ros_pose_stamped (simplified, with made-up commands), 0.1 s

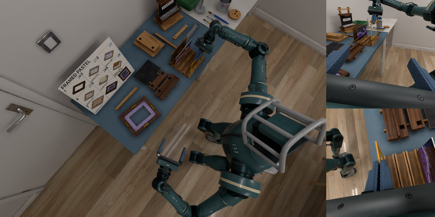R 421 -427 181, 20 57 -79, 94 -33 0, 2. L 398 134 225, -6 -100 -7, -98 8 -20, 110. Base. Camera 449 179 1154, 7 -23 -97, -95 -31 0
right_pose: {position: {x: 0.4209, y: -0.4267, z: 0.1810}, orientation: {x: -0.773, y: -0.547, z: -0.262, w: 0.185}}
right_gripper: {position: 0.0020}
left_pose: {position: {x: 0.3984, y: 0.1337, z: 0.2254}, orientation: {x: 0.445, y: -0.581, z: 0.513, w: 0.449}}
left_gripper: {position: 0.1100}
base: {forward: 0.0000, left: 0.0000, turn_left: 0.000}

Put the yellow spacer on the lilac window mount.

right_pose: {position: {x: 0.4294, y: -0.4112, z: 0.2180}, orientation: {x: -0.772, y: -0.549, z: -0.265, w: 0.180}}
right_gripper: {position: 0.0039}
left_pose: {position: {x: 0.3985, y: 0.1338, z: 0.2253}, orientation: {x: 0.445, y: -0.581, z: 0.513, w: 0.449}}
